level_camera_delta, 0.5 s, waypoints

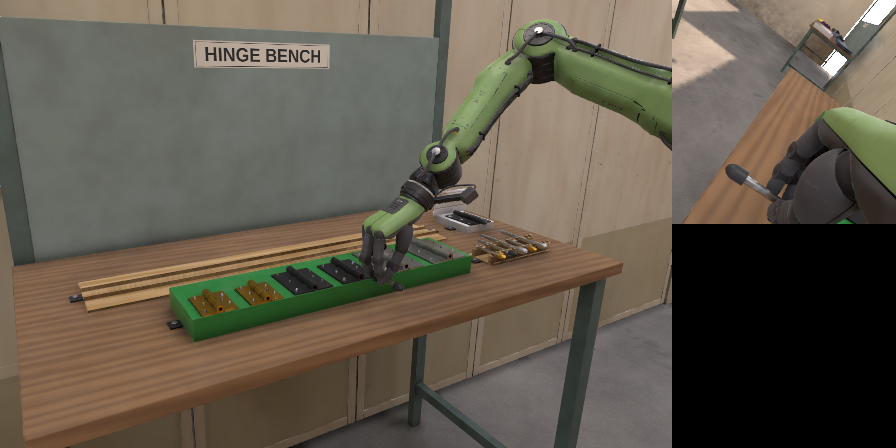R 87 355 858, -12 99 -7, -84 -14 -52, 3, tips 15 37 124, 24 55 125, 6 54 125, -10 43 56. Base. Camera 431, 1 29 96, 100 -2 0

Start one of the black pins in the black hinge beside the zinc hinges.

R501519501506499490497t500509497i499496499m500495497r500500500 B500500500
